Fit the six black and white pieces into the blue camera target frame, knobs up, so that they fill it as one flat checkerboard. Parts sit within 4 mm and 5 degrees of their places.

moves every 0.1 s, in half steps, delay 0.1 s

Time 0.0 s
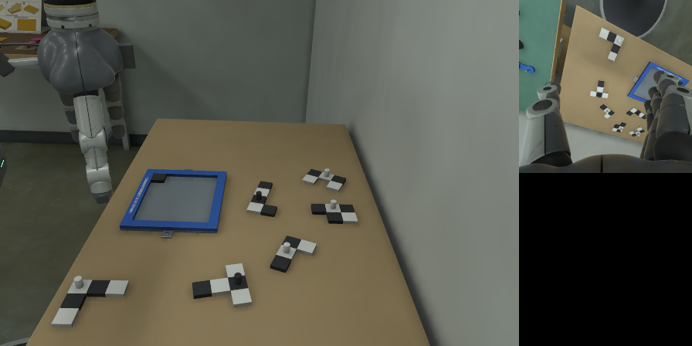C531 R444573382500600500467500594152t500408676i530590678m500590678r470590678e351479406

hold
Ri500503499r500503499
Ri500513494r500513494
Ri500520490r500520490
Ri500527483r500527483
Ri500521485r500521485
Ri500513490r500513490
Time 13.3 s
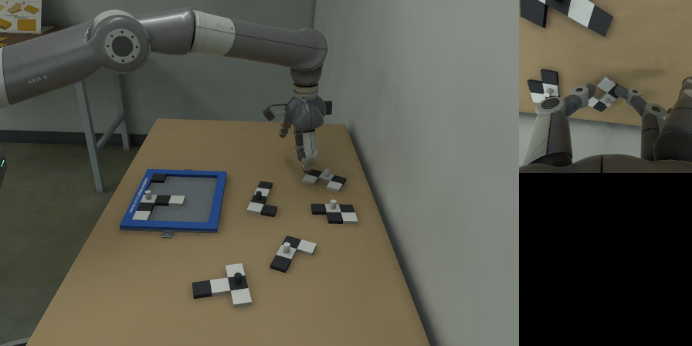C531 R531630486506600505483496599034t500471675i530625657m500528678r470625657e435549446

hold
B509500500
B523500500
B535500500
R503506500 B539500500
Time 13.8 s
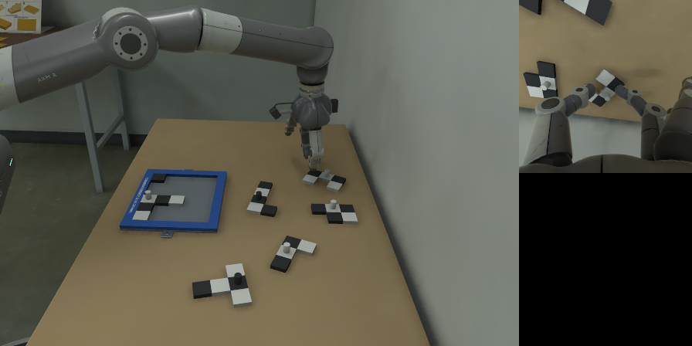C531 R539630490507600505483496599034t500471675i530625657m500528678r470625657e444549449

B532500500
B517500500
hold
hold
hold
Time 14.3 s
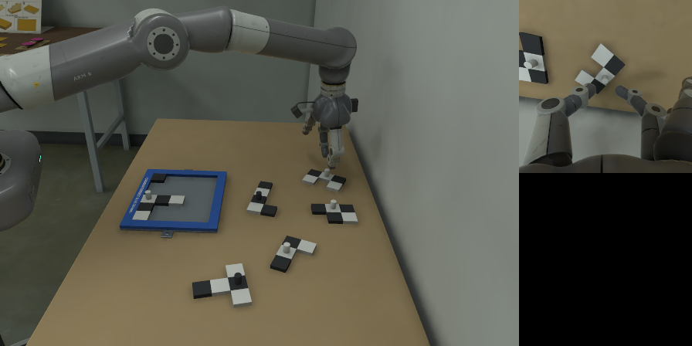C531 R547630492507600505483496599034t500471675i530625657m500528678r470625657e452549452

hold
hold
hold
hold
hold
R500508500t500504500m500495500
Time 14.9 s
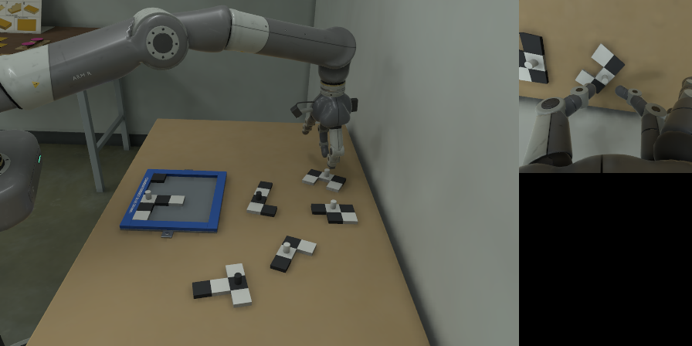C531 R547630492506600505483496599034t500471675i530625657m500528678r470625657e452549452

R500516500
R500526500
R500530500t500504500m500495500
R500528500t500504500
R501524502t500504500m500495500
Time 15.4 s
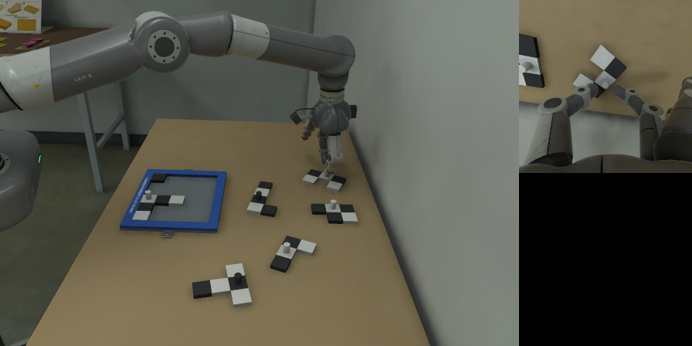C531 R547636492506600505483496599022t500476675i530625657m500521678r470625657e453551452

R501518502t500504500m500495500
R500512500t500504500m500495500
Rt500504500m500495500
Rt500504500m500495500
Rt500502499m500495498
